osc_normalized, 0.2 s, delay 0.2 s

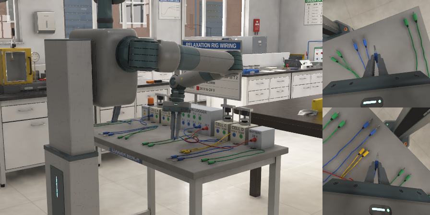R 432 29 64, -21 -15 -97, -59 81 0, 12. L 420 555 67, -25 5 -97, 19 98 0, 12. Base. Camera -830 -1515 542, 60 78 -17, 79 -61 -1

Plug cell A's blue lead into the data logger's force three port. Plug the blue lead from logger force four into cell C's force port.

[0.205, -0.026, 0.020, -0.014, 0.005, 0.552, 0.99, 0.196, -0.256, 0.013, 0.000, 0.000, -0.636, 0.99, 0.000, 0.000, 0.000]
